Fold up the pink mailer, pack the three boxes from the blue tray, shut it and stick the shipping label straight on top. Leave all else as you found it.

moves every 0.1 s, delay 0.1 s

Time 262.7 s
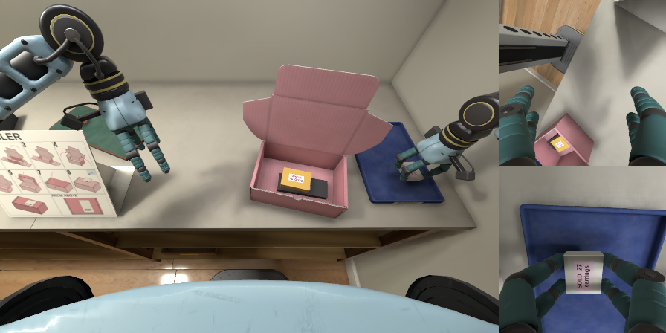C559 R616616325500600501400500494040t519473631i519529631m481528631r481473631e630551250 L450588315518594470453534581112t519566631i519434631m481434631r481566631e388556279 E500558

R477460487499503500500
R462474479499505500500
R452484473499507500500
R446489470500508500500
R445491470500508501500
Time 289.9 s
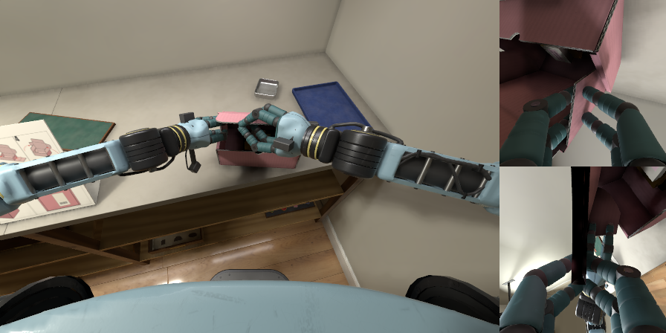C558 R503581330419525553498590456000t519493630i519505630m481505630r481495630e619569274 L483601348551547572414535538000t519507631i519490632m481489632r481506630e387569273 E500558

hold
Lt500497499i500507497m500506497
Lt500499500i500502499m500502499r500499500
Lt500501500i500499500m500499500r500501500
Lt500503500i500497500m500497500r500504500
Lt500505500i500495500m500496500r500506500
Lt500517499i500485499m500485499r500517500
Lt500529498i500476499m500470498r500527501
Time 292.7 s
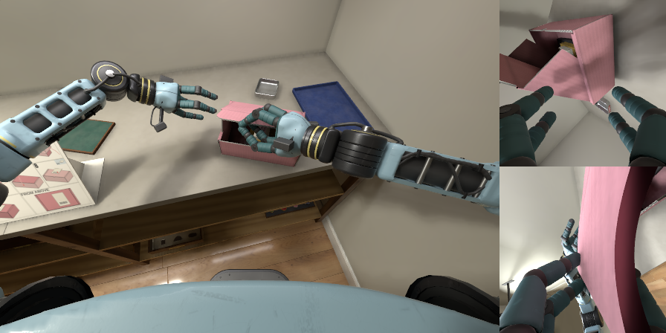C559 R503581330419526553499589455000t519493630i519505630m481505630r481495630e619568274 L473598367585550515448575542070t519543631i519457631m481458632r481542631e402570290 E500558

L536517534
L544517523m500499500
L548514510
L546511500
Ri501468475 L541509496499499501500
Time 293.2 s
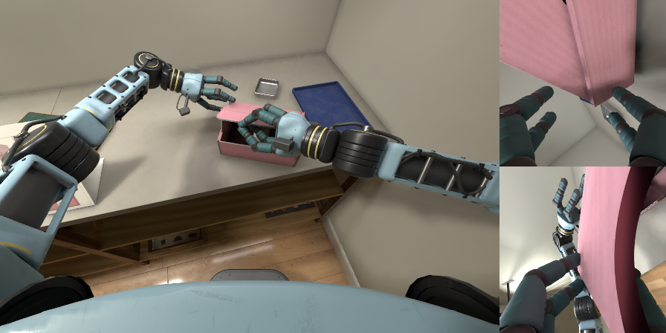C559 R503581330419525553499589455000t519493630i519505630m481505630r481495630e619568274 L490605379589546505456580540071t519543631i519457631m481457631r481542631e423571301 E500558

L530506494498498501500
Ri501468475 L517503495496497500500t500497500
R499501500505501499500i501468475 L506501495496497500500
R498503502513503498500i501468475 Lt500496500
R496506503520506497500i501468475 L499499497t500495500
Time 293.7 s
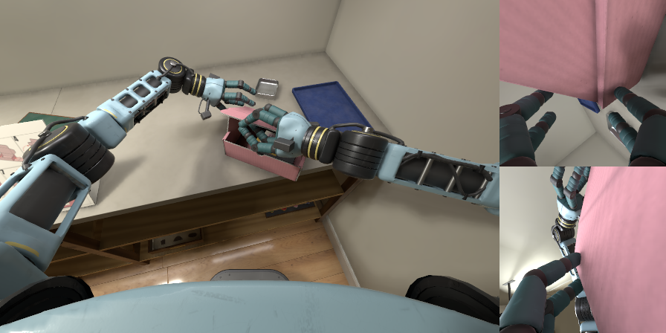C559 R503581330420524555499591458000t520493630i519505630m481505630r481495630e618571273 L500607377588546506455582535072t518545631i519457631m481457631r481542631e426572302 E500558

R496508504524510497500i502467475
R496509505525513497500t498522487i502467475 Lt500496500
R496509505526516498500i502466475
R497510506527513499500i502467475
R499510507530508501500i502466474
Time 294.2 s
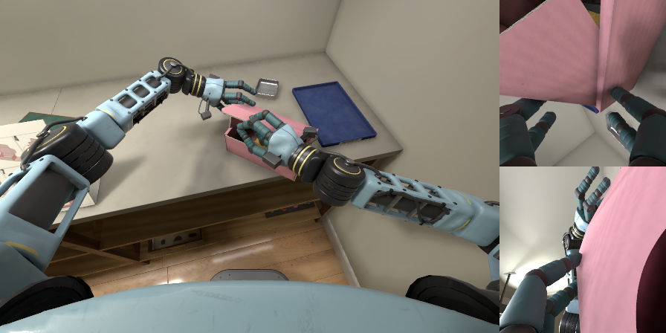C559 R502585332432507573501600492000t520494630i519507630m481505630r481495630e611589268 L500607377588546506455582535069t518541631i519456631m481457631r481542631e426572302 E500558

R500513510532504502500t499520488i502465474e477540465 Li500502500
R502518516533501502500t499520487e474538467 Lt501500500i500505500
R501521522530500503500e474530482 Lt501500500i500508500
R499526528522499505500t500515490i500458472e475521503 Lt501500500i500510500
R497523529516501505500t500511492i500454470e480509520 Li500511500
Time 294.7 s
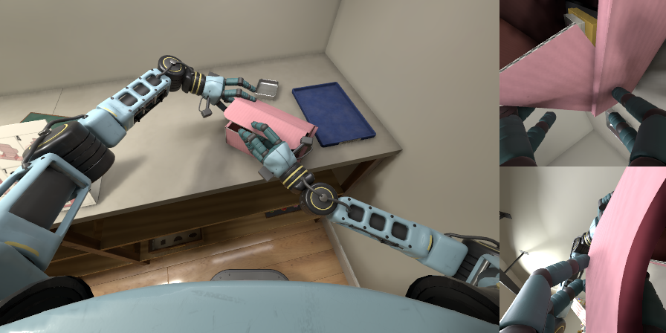C558 R503591335433478571505594533000t519504625i519519633m481505630r481495630e604602257 L499606379588547508453582533079t518545631i519451631m481457631r481542631e426572304 E500558

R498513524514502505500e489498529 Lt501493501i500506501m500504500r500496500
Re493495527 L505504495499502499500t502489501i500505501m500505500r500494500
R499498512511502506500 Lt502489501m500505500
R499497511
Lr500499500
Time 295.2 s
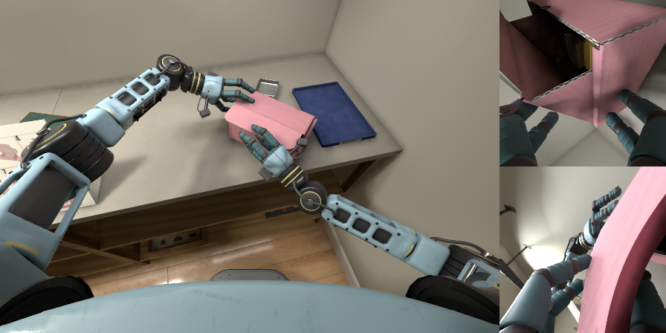C558 R502596339432476570505593537000t519504625i519519633m481505630r481495630e603603258 L498606379588548507453581536081t516551630i519454631m481461631r481537631e426571303 E500558

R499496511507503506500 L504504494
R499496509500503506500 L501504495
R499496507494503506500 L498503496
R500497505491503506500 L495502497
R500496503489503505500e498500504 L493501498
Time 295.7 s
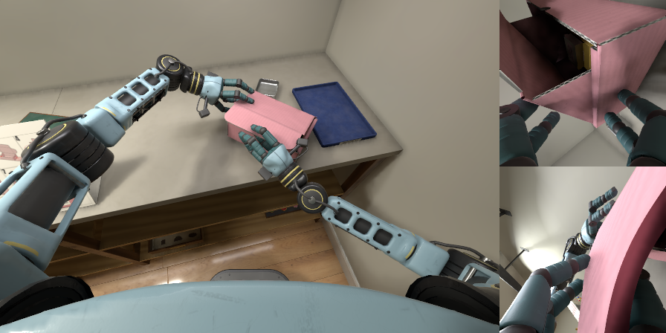C558 R502596339433481572504596528000t519501626i519516633m481505630r481495630e601605254 L498606379588547507454581536080t516548630i519453631m481462631r481537631e426571303 E500558

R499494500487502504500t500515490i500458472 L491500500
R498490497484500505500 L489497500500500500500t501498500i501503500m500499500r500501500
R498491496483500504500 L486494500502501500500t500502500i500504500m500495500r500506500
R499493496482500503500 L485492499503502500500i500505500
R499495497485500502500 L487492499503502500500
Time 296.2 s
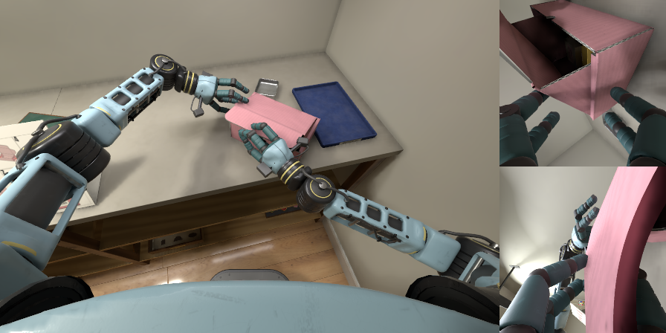C559 R502595339436498577501600504000t519500626i519513632m481505630r481495630e606597263 L493605379588547506454581536070t518542631i519455631m481460631r481540631e424571302 E500558

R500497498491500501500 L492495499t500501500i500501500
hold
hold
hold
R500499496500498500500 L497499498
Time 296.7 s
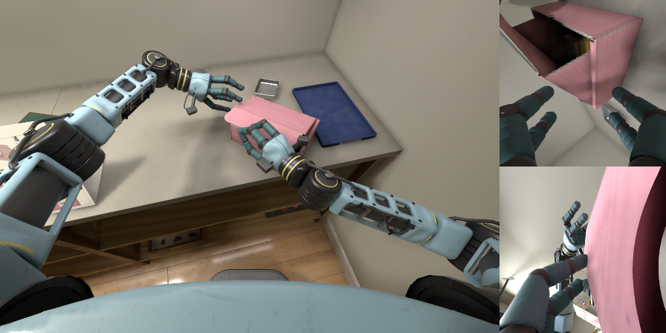C559 R502594338436506576500600493000t519501626i519513632m481505630r481495630e608594266 L490604379588547506455581538070t518543631i519457631m481458631r481543631e423570302 E500558

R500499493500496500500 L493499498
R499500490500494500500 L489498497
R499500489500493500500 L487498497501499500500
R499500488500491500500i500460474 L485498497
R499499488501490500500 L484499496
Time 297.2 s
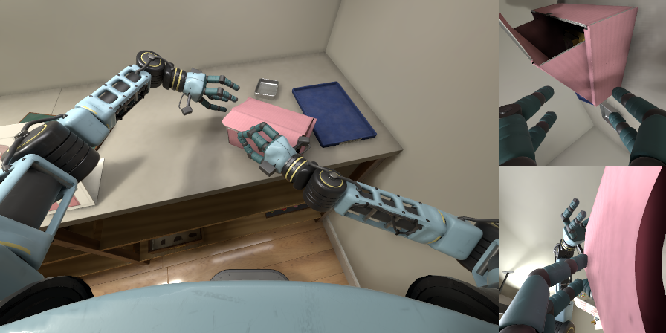C559 R502594335429506570501600492000t519501626i519513632m481505630r481495630e611591265 L485604379588547507454580538070t518543631i519457631m481458631r481543631e419570300 E500558

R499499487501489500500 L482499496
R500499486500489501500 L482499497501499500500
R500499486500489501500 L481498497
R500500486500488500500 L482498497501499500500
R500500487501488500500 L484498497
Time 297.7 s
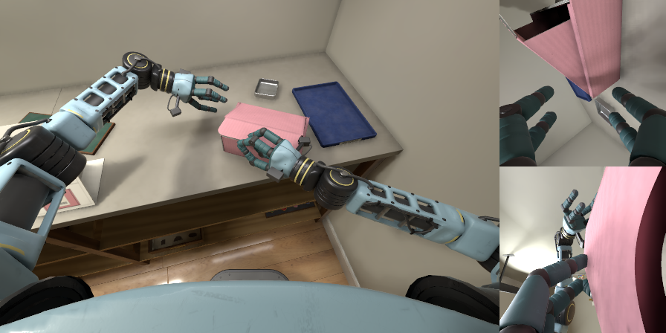C559 R501594329418506557502600493000t519501626i519513633m481505630r481495630e615586264 L477603378588547508454580539070t518543631i519457631m481457631r481543631e414570298 E500558

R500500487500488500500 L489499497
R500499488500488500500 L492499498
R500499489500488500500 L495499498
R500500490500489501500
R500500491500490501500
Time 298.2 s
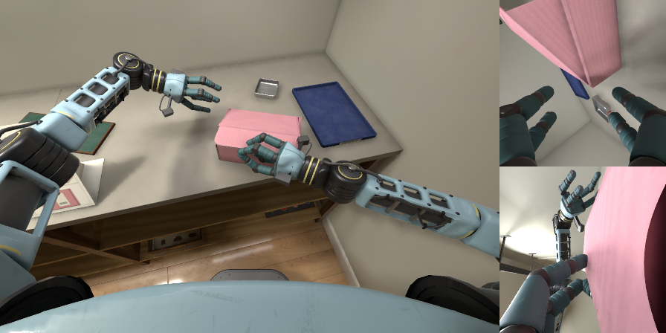C559 R501594323408506539504600493000t519501626i519513633m481505630r481495630e618582264 L473603377588547508454580539070t518543631i519457631m481457631r481543631e413570297 E500558

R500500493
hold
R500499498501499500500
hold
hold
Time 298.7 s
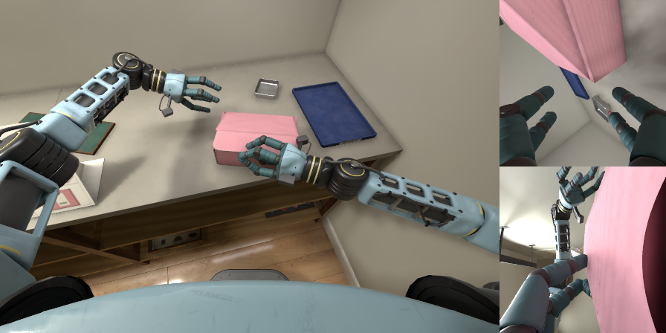C559 R501594322407506536504600494000t519501626i519513633m481505630r481495630e619581264 L473603377588547508454580539070t518543631i519457631m481457631r481543631e413570297 E500558

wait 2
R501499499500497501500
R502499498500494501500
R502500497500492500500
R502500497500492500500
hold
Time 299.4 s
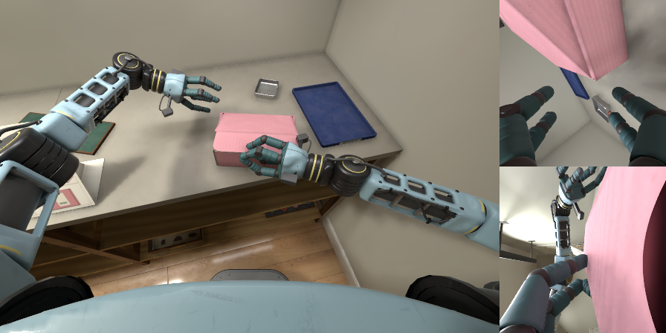C559 R502594321405506529505600494000t519501626i519513633m481505630r481495630e619579265 L473603377588547508454580539070t518543631i519457631m481458631r481543631e413570297 E500558

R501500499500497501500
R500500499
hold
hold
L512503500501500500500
